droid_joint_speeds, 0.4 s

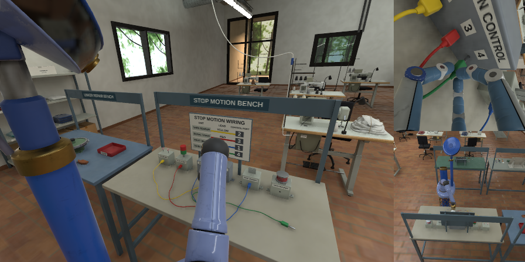R joints -13 52 13 96 54 -33 18, 711 171 912, 79 -6 -61, 25 -88 40, 11, tips 0 -18 145, 3 1 138, -18 8 145. Torso joints 580. Base. Camera -154 -104 1604, 84 40 -37, 42 -91 -5

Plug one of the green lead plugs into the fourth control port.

[0.02, -0.02, 0.03, 0.11, -0.11, -0.06, 0.11, 0.86, 0.000, -0.006, 0.003, 0.030, 0.017, 0.015, 0.001, 0.008, 0.003, 0.000, -0.001, 0.000, 0.001]
